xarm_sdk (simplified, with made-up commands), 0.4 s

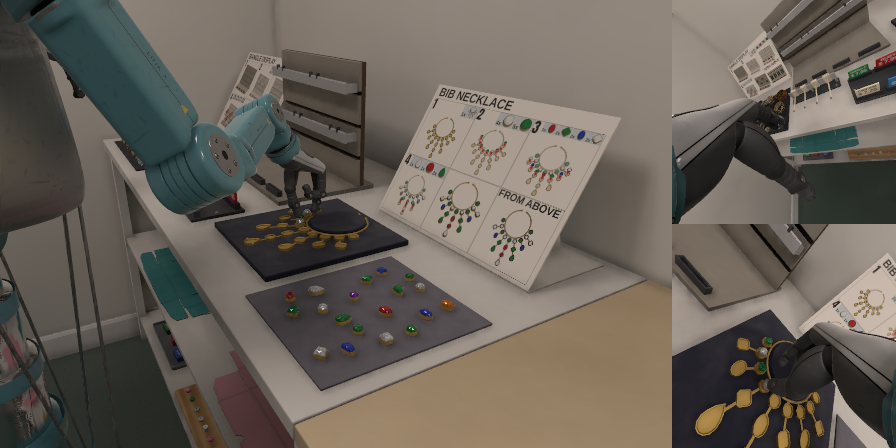R 512 -264 43, 0 0 -100, 94 -34 0, 13, tips 15 27 125, 16 67 126, 6 42 72. L 372 283 238, 0 0 -100, -100 0 0, 96, tips 15 12 123, 21 -106 124, 4 -106 125. Base. Camera -297 -807 418, 80 47 -39, 51 -86 0
right.set_servo_cartesian([512.5, -263.8, 43.0, -179.9, -0.1, 70.3])
right.set_gripper_position(114)
right.move_thumb(15.0, 26.8, 124.5)
right.move_index(15.5, 67.3, 126.0)
right.move_middle(6.1, 42.0, 71.5)
left.set_servo_cartesian([372.0, 283.2, 238.3, -180.0, 0.0, -90.0])
left.set_gripper_position(850)
left.move_thumb(15.2, 12.0, 123.1)
left.move_index(21.2, -105.7, 124.2)
left.move_middle(4.1, -106.2, 125.3)
base.move(0.0, 0.0, 0.0)

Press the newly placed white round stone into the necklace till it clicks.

right.set_servo_cartesian([517.7, -265.9, 34.2, -180.0, -0.1, 70.3])
right.set_gripper_position(109)
right.move_thumb(14.7, 27.1, 124.5)
right.move_index(15.3, 67.1, 125.9)
right.move_middle(6.0, 42.5, 72.8)
left.set_servo_cartesian([371.9, 283.2, 238.3, -180.0, 0.0, -90.0])
